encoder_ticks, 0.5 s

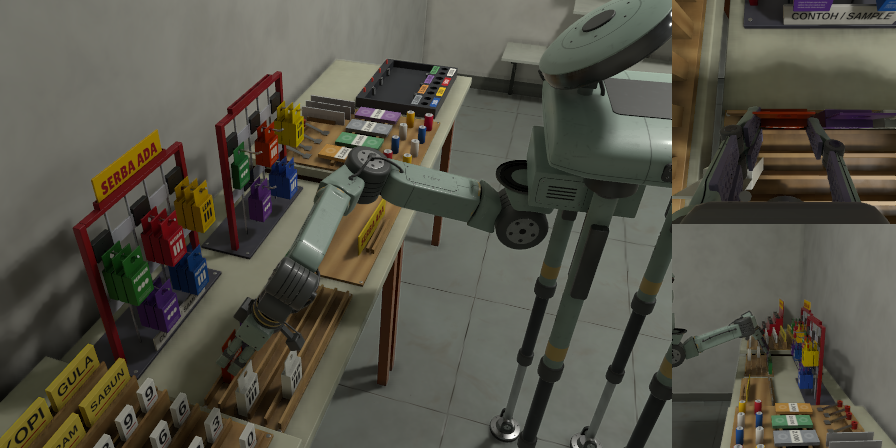R joints -7 108 -95 81 -101 90 -85, 737 422 838, 50 -6 -87, -13 -99 -1, 51. Torso joints 527. Base. Camera 368 1159 1729, 18 -79 -59, -97 -23 0
1966,3276,965,2969,893,3072,1080,51,527,0,0,2048

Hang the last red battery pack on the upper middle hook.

1958,3324,998,2927,933,3109,1035,50,527,0,0,2048
